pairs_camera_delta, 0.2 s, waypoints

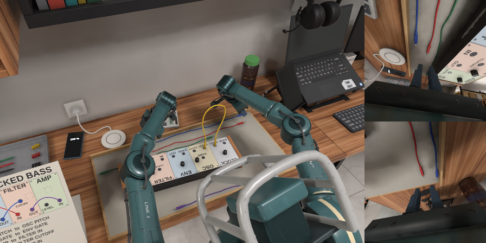R 264 -46 1196, 46 45 77, -39 -67 63, 24. L -158 79 1074, -48 73 49, 35 67 -65, 15. Base. Camera 919, 0 -70 -71

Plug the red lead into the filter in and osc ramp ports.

R: position x=-1 y=+8 z=+8 rotation rx=+0.8 ry=+1.5 rz=-2.9 | L: position x=+1 y=+6 z=+8 rotation rx=-1.7 ry=-1.3 rz=+2.9 | base forward=+0 left=+0 turn_left=+0.0
